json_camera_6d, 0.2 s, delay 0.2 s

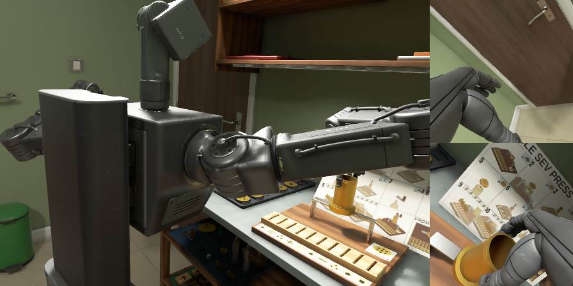R 382 111 838, -7 97 22, 76 -9 64, 57, tips 12 3 105, 20 73 106, 5 73 105, -9 36 47, -18 35 43. L -424 -97 1227, 5 84 54, -30 53 -79, 81, tips 13 10 103, 18 -89 104, 3 -90 105, -11 -90 102, -24 -88 86. Base. Camera 1304, 6 -97 -24
{"right": {"position": [0.382, 0.111, 0.838], "rotation": [-0.642, -0.215, 0.736, 0.764, -0.094, 0.639], "gripper": 0.057, "thumb": [0.012, 0.003, 0.105], "index": [0.020, 0.073, 0.106], "middle": [0.005, 0.073, 0.105], "ring": [-0.009, 0.036, 0.047], "little": [-0.018, 0.035, 0.043]}, "left": {"position": [-0.424, -0.097, 1.227], "rotation": [0.952, 0.123, -0.280, -0.302, 0.529, -0.793], "gripper": 0.081, "thumb": [0.013, 0.010, 0.103], "index": [0.018, -0.089, 0.104], "middle": [0.003, -0.090, 0.105], "ring": [-0.011, -0.090, 0.102], "little": [-0.024, -0.088, 0.086]}, "base": [0.000, 0.000, 0.000]}

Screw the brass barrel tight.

{"right": {"position": [0.384, 0.111, 0.836], "rotation": [-0.993, -0.027, -0.116, -0.107, -0.240, 0.965], "gripper": 0.061, "thumb": [0.012, 0.002, 0.105], "index": [0.020, 0.076, 0.105], "middle": [0.005, 0.075, 0.105], "ring": [-0.009, 0.035, 0.052], "little": [-0.018, 0.034, 0.046]}, "left": {"position": [-0.423, -0.097, 1.227], "rotation": [0.952, 0.124, -0.279, -0.301, 0.529, -0.793], "gripper": 0.081, "thumb": [0.013, 0.010, 0.103], "index": [0.018, -0.089, 0.104], "middle": [0.003, -0.090, 0.105], "ring": [-0.011, -0.090, 0.102], "little": [-0.024, -0.088, 0.086]}, "base": [0.000, 0.000, 0.000]}
